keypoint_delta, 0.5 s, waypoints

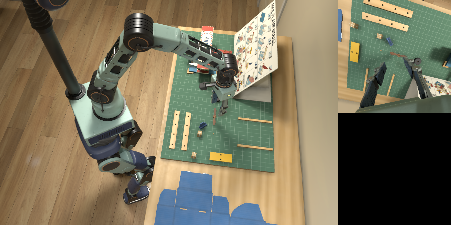R 201 1169 705, 0 100 0, -38 0 92, 58. Base. Camera 2176, -1 87 50, 100 1 0

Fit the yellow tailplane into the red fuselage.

R514571329462500493541501504 B500500500
